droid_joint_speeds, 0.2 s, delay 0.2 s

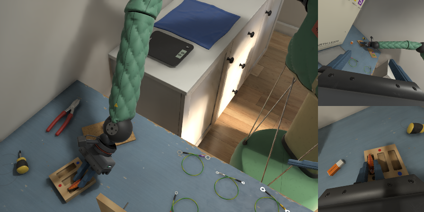R joints 105 9 -139 80 37 -26 -75, 1017 44 35, 73 25 -63, 33 -95 0, 17. L joints -10 53 28 138 -91 48 13, 587 380 295, 73 -66 -19, -53 -72 44, 110. Torso joints 619. Camera 950 540 910, -24 -60 -76, -93 37 0

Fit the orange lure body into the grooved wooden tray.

[0.00, 0.00, 0.00, 0.00, 0.00, 0.00, 0.00, 0.71, 0.00, 0.00, 0.00, 0.00, 0.00, 0.00, 0.00, 0.00, 0.000]
